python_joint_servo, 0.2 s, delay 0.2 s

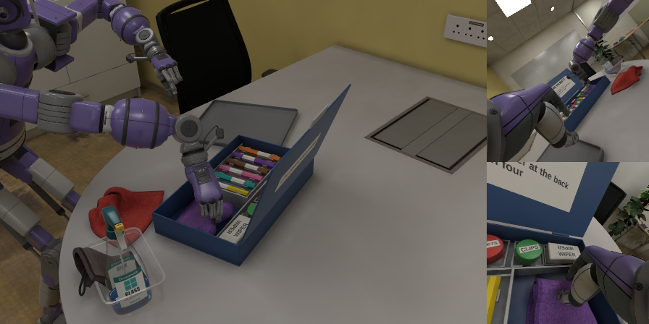R joints 124 8 -116 40 77 -68 89, 729 -154 51, -3 8 -100, 66 -75 -9, 15, tips 17 26 125, 15 68 126, 7 43 72, -10 41 66. L joints 105 103 -90 132 144 -10 -72, 434 255 153, 44 -31 -84, -60 60 -53, 22, tips 15 -21 124, 15 -72 125, 6 -44 75, -10 -40 66. Torso joints 320. Base. Camera 1138 -1020 847, -29 78 -56, 95 32 -4
right.servo_j([2.162, 0.143, -2.032, 0.696, 1.353, -1.190, 1.558])
right.gripper.move(0.015)
right.move_thumb(0.017, 0.026, 0.125)
right.move_index(0.015, 0.068, 0.126)
right.move_middle(0.007, 0.043, 0.072)
right.move_ring(-0.010, 0.041, 0.066)
left.servo_j([1.825, 1.800, -1.570, 2.308, 2.522, -0.179, -1.251])
left.gripper.move(0.022)
left.move_thumb(0.015, -0.021, 0.124)
left.move_index(0.015, -0.072, 0.125)
left.move_middle(0.006, -0.044, 0.075)
left.move_ring(-0.010, -0.040, 0.066)
torso.move(0.320)
base.move(0.000, 0.000, 0.000)

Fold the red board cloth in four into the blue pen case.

right.servo_j([2.265, 0.191, -2.056, 0.828, 1.385, -1.229, 1.586])
right.gripper.move(0.018)
right.move_thumb(0.016, 0.024, 0.125)
right.move_index(0.015, 0.070, 0.126)
right.move_middle(0.007, 0.044, 0.073)
left.servo_j([1.822, 1.800, -1.566, 2.310, 2.519, -0.178, -1.248])
left.gripper.move(0.021)
left.move_thumb(0.015, -0.022, 0.124)
